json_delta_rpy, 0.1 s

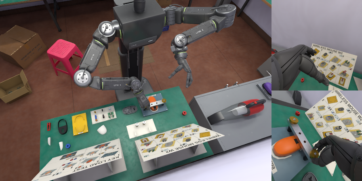R 448 -113 80, 0 0 -100, 96 29 0, 20, tips 8 22 104, 21 55 106, 5 55 105, -8 34 49, -18 33 44. L 502 36 370, 42 -62 -66, -85 -53 -5, 81, tips 13 10 103, 18 -89 104, 3 -89 105, -11 -90 102, -24 -88 86. Base. Camera 823 -335 1028, -46 19 -87, 37 93 0

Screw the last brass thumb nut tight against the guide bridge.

{"right": {"rotation": {"roll": 0.1, "pitch": 0.0, "yaw": -4.1}, "grip": 0.07, "thumb": {"thumb_x": 1.2, "thumb_y": 0.4, "thumb_z": -0.4}}}
